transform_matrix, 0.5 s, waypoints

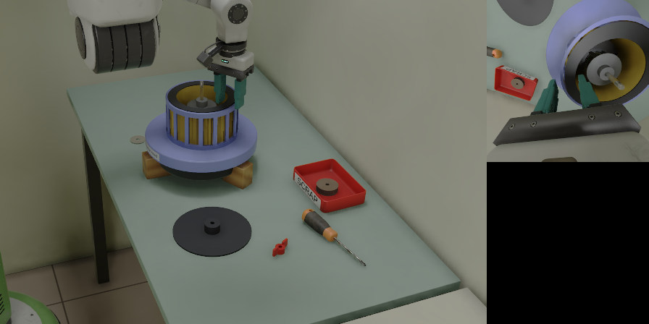R 396 470 209, 0 0 -100, -96 27 0, 40. Base. Camera 760 -981 998, -18 82 -54, 97 24 3
matrix: -0.270 -0.963 0.000 0.396 -0.963 0.270 0.001 0.470 -0.001 0.000 -1.000 0.209; gripper: 0.040
base: 0.000 0.000 0.000

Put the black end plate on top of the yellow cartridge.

matrix: -0.762 -0.648 0.001 0.406 -0.648 0.762 0.004 0.392 -0.003 0.002 -1.000 0.224; gripper: 0.048
